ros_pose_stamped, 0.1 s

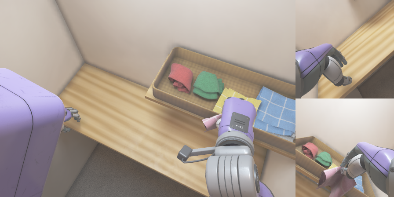R 462 -263 1244, 41 3 -91, 91 5 41, 0, tips 16 42 122, 21 56 125, 4 55 124, -13 52 122. L 348 272 897, 13 -3 -99, -97 20 -14, 39, tips 15 -20 124, 21 -74 125, 4 -74 126, -13 -75 122. Base. Camera 183 -213 1748, 42 26 -87, 44 -90 -5
right_pose: {position: {x: 0.4620, y: -0.2630, z: 1.2437}, orientation: {x: 0.672, y: 0.710, z: 0.153, w: 0.142}}
right_gripper: {position: 0.0000}
right_thumb: {thumb_x: 0.0156, thumb_y: 0.0424, thumb_z: 0.1221}
right_index: {index_x: 0.0215, index_y: 0.0556, index_z: 0.1248}
right_middle: {middle_x: 0.0039, middle_y: 0.0551, middle_z: 0.1240}
right_ring: {ring_x: -0.0128, ring_y: 0.0515, ring_z: 0.1218}
left_pose: {position: {x: 0.3477, y: 0.2723, z: 0.8965}, orientation: {x: -0.629, y: 0.775, z: -0.053, w: 0.044}}
left_gripper: {position: 0.0395}
left_thumb: {thumb_x: 0.0150, thumb_y: -0.0197, thumb_z: 0.1244}
left_index: {index_x: 0.0209, index_y: -0.0742, index_z: 0.1254}
left_middle: {middle_x: 0.0039, middle_y: -0.0742, middle_z: 0.1256}
left_ring: {ring_x: -0.0128, ring_y: -0.0748, ring_z: 0.1217}
base: {forward: 0.0000, left: 0.0000, turn_left: 0.000}

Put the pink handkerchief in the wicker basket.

right_pose: {position: {x: 0.4764, y: -0.2802, z: 1.2465}, orientation: {x: 0.690, y: 0.698, z: 0.139, w: 0.133}}
right_thumb: {thumb_x: 0.0166, thumb_y: 0.0523, thumb_z: 0.1181}
right_index: {index_x: 0.0207, index_y: 0.0474, index_z: 0.1217}
right_middle: {middle_x: 0.0041, middle_y: 0.0529, middle_z: 0.1231}
right_ring: {ring_x: -0.0128, ring_y: 0.0519, ring_z: 0.1218}
left_pose: {position: {x: 0.3475, y: 0.2722, z: 0.8962}, orientation: {x: -0.629, y: 0.775, z: -0.053, w: 0.044}}
left_gripper: {position: 0.0394}
left_thumb: {thumb_x: 0.0152, thumb_y: -0.0194, thumb_z: 0.1244}
left_index: {index_x: 0.0209, index_y: -0.0743, index_z: 0.1254}
left_middle: {middle_x: 0.0040, middle_y: -0.0742, middle_z: 0.1256}
left_ring: {ring_x: -0.0127, ring_y: -0.0748, ring_z: 0.1217}
base: {forward: -0.0002, left: 0.0000, turn_left: 0.000}
